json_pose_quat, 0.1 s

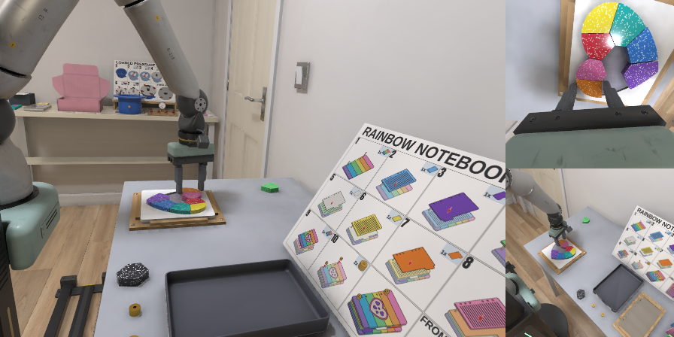R 128 -409 37, 0 0 -100, -29 96 0, 51. Base. Camera -684 -317 349, 91 -29 -29, -28 -96 8
{"arm": {"position": [0.128, -0.409, 0.037], "rotation": [0.000, 0.145, -0.989, -0.001], "gripper": 0.051}, "base": [0.000, 0.000, 0.000]}

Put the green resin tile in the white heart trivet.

{"arm": {"position": [0.128, -0.409, 0.049]}}
